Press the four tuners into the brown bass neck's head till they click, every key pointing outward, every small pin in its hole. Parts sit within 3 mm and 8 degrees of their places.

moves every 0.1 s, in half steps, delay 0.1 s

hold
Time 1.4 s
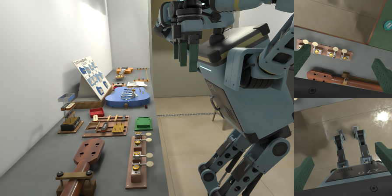C517 R536526487500600500494500600110e523486562 L530522401499600500506500400110e597485365

Re492510497
Re482524492
Re477532488
hold
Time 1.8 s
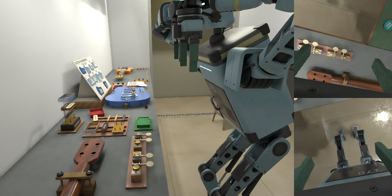C517 R536526487500600500494500600110e521488561 L531522401499600500506500400110e597485365

Re493512495
hold
hold
hold
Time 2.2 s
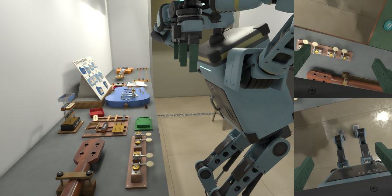C517 R536526487500600500494500600110e519492560 L531522401499600500506500400110e597485365

hold
B502499500
B510494500
B522486500
B534478500
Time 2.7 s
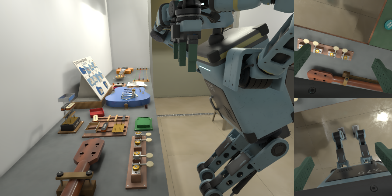C517 R534526488499600500494500600110e518492561 L529522402499600501506501400110e595485366

B542473501
B544472501
B541474500
B532480500
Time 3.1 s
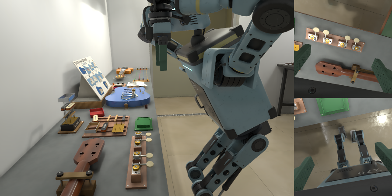C517 R514526499500600500494500600110e500492570 L509522413500600500506500400110e578485376

B518488500
hold
hold
hold
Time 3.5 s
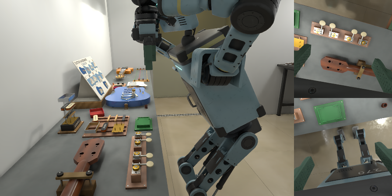C517 R507526504500600500494500600110e490492576 L501522417500600500506500400110e568485382

hold
hold
hold
hold
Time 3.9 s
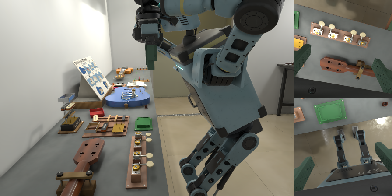C517 R508526503500600500494500600110e491492576 L502522417500600500506500400110e569485381

hold
hold
hold
L496514499500488500460
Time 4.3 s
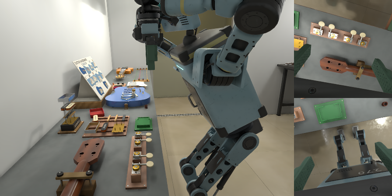C517 R508526503500600500494500600110e491492576 L502522417499600500506500400110e569485381

L494530494500472500460
L487558489500450500460
L477584486500432500460
L472604482500422500468
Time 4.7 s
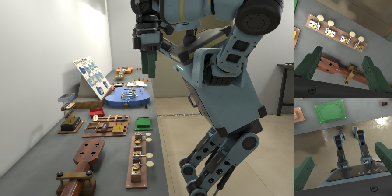C517 R508526503500600500494500600110e491492576 L500531415500600500533500406065e568486381

L471616479500418500500
L472620477500416500500
L470620477500416500500
L471620479499416502500
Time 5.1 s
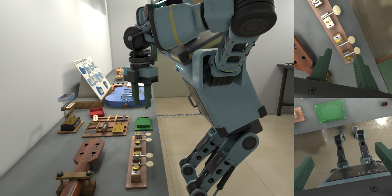C517 R508526503500600500494500600110e491492576 L493557410500600500582500443040e563487380

L474618483499420502500
L479610486500432500500
L484596490500450500500
L491568495499472502500
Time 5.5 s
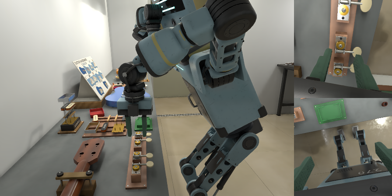C517 R508526503500600500494500600110e491492576 L488582407501600500600499494040e551488382

L499540497499490502500e477504505
L500516500
hold
hold
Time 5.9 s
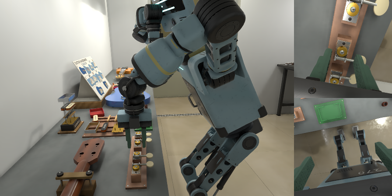C517 R508526503500600500494500600110e491491576 L487589406500600500600500503040e545489382

hold
L501512498500500500492
L499522496
L499528497
L498530499
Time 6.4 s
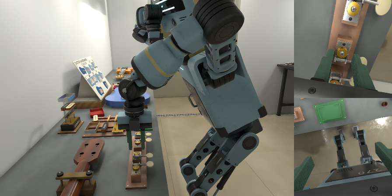C517 R508526503500600500494500600110e491492576 L487592406500600500600500503032e543490382

L500524500
L500512500
hold
hold
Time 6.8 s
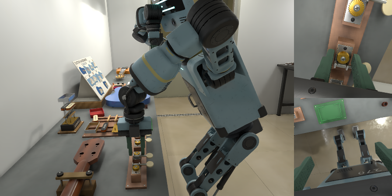C517 R508526503500600500494500600110e491492576 L487597405500600500600500503032e541492382

L500500500500500500468
hold
hold
hold
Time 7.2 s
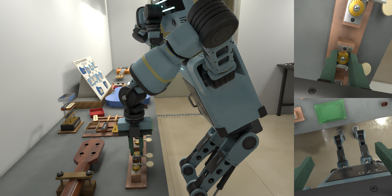C517 R508526503500600500494500600110e491491576 L487597405500600500600500503020e541492382

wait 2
L500488500
L500472500
L500452500500502500500
L496442499500510500500
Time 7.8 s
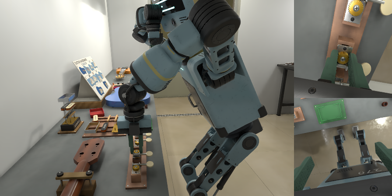C517 R508526503500600500494500600110e491492576 L487594405500600500600500503019e542491382

L485450499500532500500
L473468499500556500500
L458486500500580500500
L449498499501598498500
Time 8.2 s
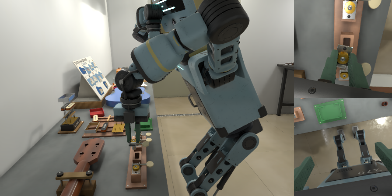C517 R508526503500600500494500600110e491492576 L484584405500600500598500479019e546491381

L443500499500606500500
L439500500500608500500
L439500500500608500500
L439500500502606501500
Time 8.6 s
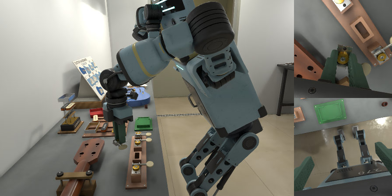C517 R508526503500600500494500600110e491491576 L472583405501600500555500417019e537497380

L439500498502608501500
L441502498499608502500
L441502500499608502500
L441500500500606500500
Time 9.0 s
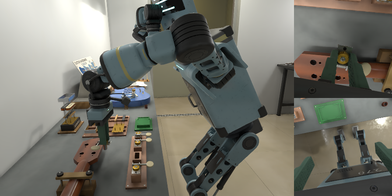C517 R508526503500600500494500600110e491491576 L459583405500600500478500403019e527502383

L441500500500604500500
L441500498502604501500e460532518
L448500499502600501500e468534514
L458500498500592500500e469526517
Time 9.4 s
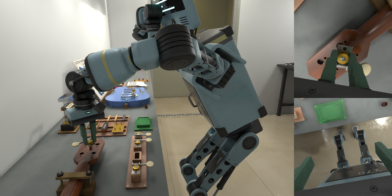C517 R508526503500600500494500600110e491491576 L446583405500600500415501447019e518508388

L470502500499568502500e479518512
L483506500499540502500
L494512498500518500500
L498512499
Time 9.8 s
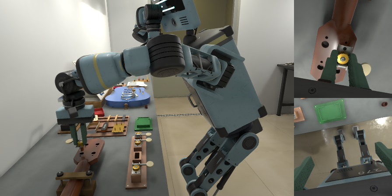C517 R508526503500600500494500600110e491491576 L439584405500600500400500496019e513513390

hold
L500502500
hold
hold
L501500504
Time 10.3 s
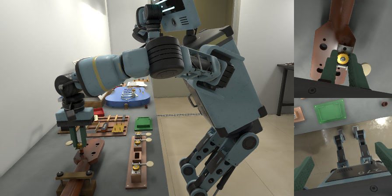C517 R508526503500600500494500600110e491492576 L439586405500600500400500498019e512514390

L500502506
L498506506499502502500
L499510504
L499514502500500500500
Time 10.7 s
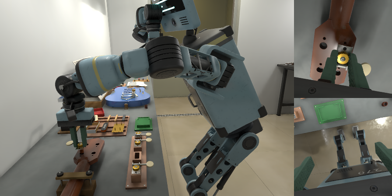C517 R508526503500600500494500600110e491492576 L438586406500600500400500499019e512514390

L500518500
L502524501
L502526501
L502526501
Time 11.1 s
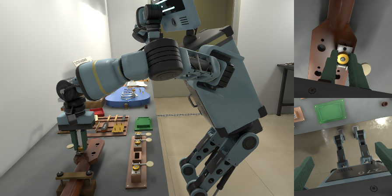C517 R508526503500600500494500600110e491492576 L438590406500600500400500499019e511515391

L502524501
L501524503
L502532501
L502534501
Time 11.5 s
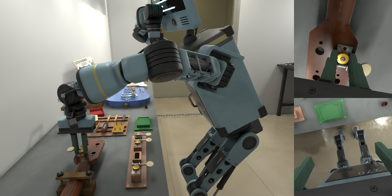C517 R508526503500600500494500600110e491491576 L438593406499600500400499498019e511517391

hold
hold
L502540501
L502546501
L502548501
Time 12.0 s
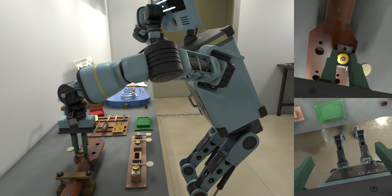C517 R509526503500600500494500600110e491492576 L438593406499600499400499498019e511517391

hold
hold
L502520501
L502502501
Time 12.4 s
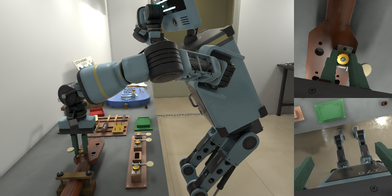C517 R509526503500600500494500600110e491492576 L438593406498600499400498498020e510517391

L502498501
L502496501
hold
hold
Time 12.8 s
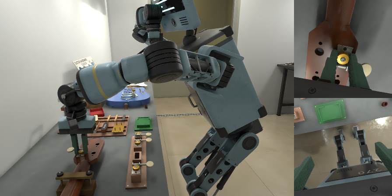C517 R508526503500600500494500600110e491492576 L438593406499600500400499498020e511517390

L501496503501500498511
hold
hold
L501502498
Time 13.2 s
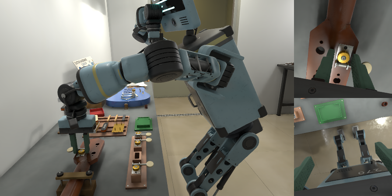C517 R508526503500600500494500600110e491491576 L438593406499600500400499498031e511516390

L501500498
L500490500
L500476500500498500503
L506472506500486500500
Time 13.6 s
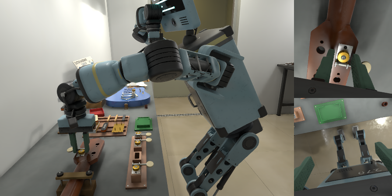C517 R508526503500600500494500600110e491491576 L438591406500600500400500498031e511516390

L515474512500470500500
L526484522500442500500
L537494532500418500500
L546500539500408500500e520464498
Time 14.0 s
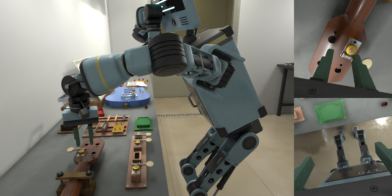C517 R508526503500600500494500600110e491491576 L443586410499600500406499466034e514512389

L549500541500406500500
L552500544501406498500
L554500545501406498500
L552500544500406500500
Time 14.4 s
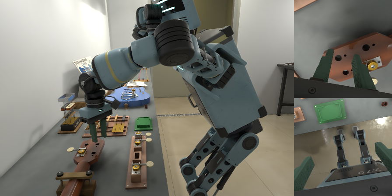C517 R508526503500600500494500600110e491492576 L454587419500600500450500413034e518504389

L552500544500404500500
L552500544500406500500
L552498544500404500500
L554498545503402499500
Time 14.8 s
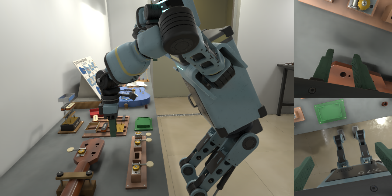C517 R508526503500600500494500600110e491492576 L465587428499600499519499402034e522497391

L556500547503402499500e508452532
L554500545500402500500
L551500543498404499500
L547500540501408498500e503472529
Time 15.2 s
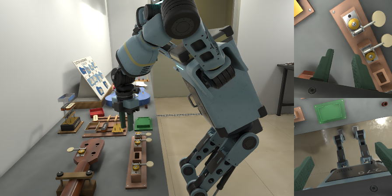C517 R508526503500600500494500600110e491491576 L477587438499600499580500440034e524486398

L541504534501416498500e502492507
L533514526500428500500e494506498
L523522519500446500500e489512496
L511520510502470501500e489516494
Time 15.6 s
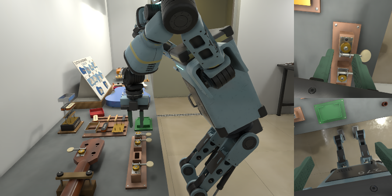C517 R508526503500600500494500600110e491492576 L486589445500600499600500494034e523483402

L503514503e492514493
L500508500500498500500e496510494
Le499504497
hold
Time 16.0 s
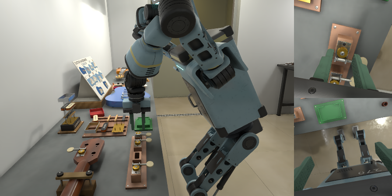C517 R508526503500600500494500600110e491492576 L486592446500600500600500503034e522485401

hold
L500508500
L498516499e491518490
L498520499e488526485
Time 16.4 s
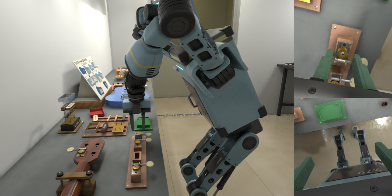C517 R508526503500600500494500600110e491492576 L486593446500600500600501503034e521486401

L501522498e489524488
L501516498e493516491
L500510500e495516490
hold
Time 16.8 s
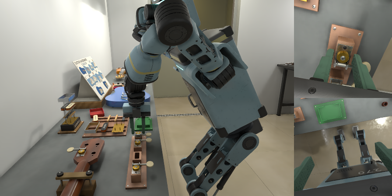C517 R508526503500600500494500600110e491492576 L486596445500600500600500503034e519490398

hold
hold
L500500500500500500466
hold
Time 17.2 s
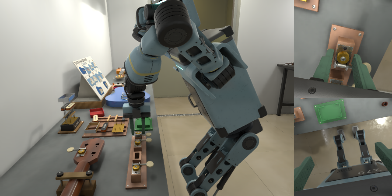C517 R508526503500600500494500600110e491492576 L486597445500600500600500503031e519492397

L500500500
hold
hold
hold
L500488500e507508486
